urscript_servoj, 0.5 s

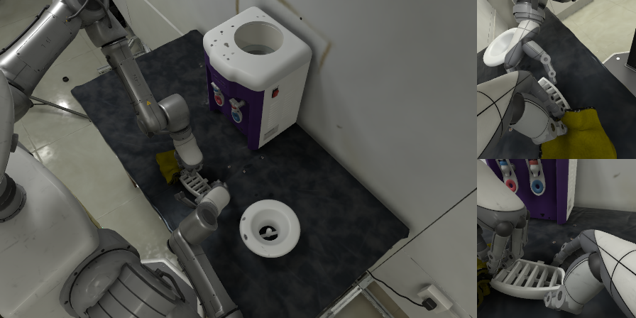R joints 8 33 -64 122 -17 -61 103, 441 -25 30, 11 56 -82, 98 -19 0, 39, tips 14 22 134, 24 77 136, 7 77 135, -12 71 131. L joints 92 40 -127 120 76 -17 -1, 448 76 55, -6 23 -97, 18 96 21, 1, tips 16 -37 135, 26 -53 135, 9 -55 137, -11 -51 131. Torso joints 755. Base. Camera 100 -424 1088, 41 32 -85, 64 -77 1
servoj([0.1458, 0.5751, -1.1202, 2.1278, -0.2911, -1.0653, 1.7957]) # right
rq_move(160) # right
set_thumb([0.014, 0.022, 0.134]) # right
set_index([0.024, 0.077, 0.136]) # right
set_middle([0.007, 0.077, 0.135]) # right
set_ring([-0.012, 0.071, 0.131]) # right
servoj([1.6113, 0.6939, -2.2093, 2.0962, 1.3185, -0.2939, -0.0093]) # left
rq_move(253) # left
set_thumb([0.016, -0.037, 0.135]) # left
set_index([0.026, -0.053, 0.135]) # left
set_middle([0.009, -0.055, 0.137]) # left
set_ring([-0.011, -0.051, 0.131]) # left
set_torso([0.755])
set_base([0.000, 0.000, 0.0000])

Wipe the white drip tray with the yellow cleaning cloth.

servoj([0.1468, 0.5746, -1.1192, 2.1285, -0.2892, -1.0669, 1.7962]) # right
rq_move(197) # right
set_thumb([0.015, 0.041, 0.130]) # right
set_index([0.024, 0.066, 0.134]) # right
set_middle([0.007, 0.072, 0.134]) # right
servoj([1.6225, 0.6724, -2.2172, 2.0730, 1.3769, -0.2731, -0.0519]) # left
rq_move(255) # left
set_thumb([0.021, -0.075, 0.117]) # left
set_index([0.019, -0.032, 0.125]) # left
set_middle([0.005, -0.041, 0.130]) # left
set_ring([-0.011, -0.051, 0.132]) # left
set_base([0.000, 0.000, 0.0002])
